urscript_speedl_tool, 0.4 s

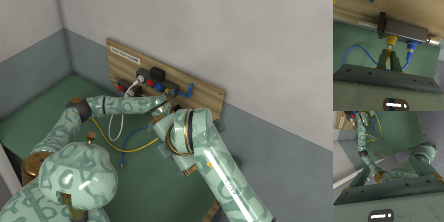R 12 617 502, -22 85 48, 56 52 -65, 110. L 51 1030 982, 29 86 41, 81 0 -58, 12. Base. Camera 1943, 1 70 71, 100 -2 0

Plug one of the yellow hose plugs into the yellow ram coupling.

speedl(in_tool([-0.001, 0.000, -0.001, 0.00, 0.00, 0.00]), a=5) # right
rq_move(0) # right
speedl(in_tool([0.016, 0.000, 0.009, 0.00, -0.01, 0.01]), a=5) # left
rq_move(254) # left
set_base([0.000, 0.000, 0.000])
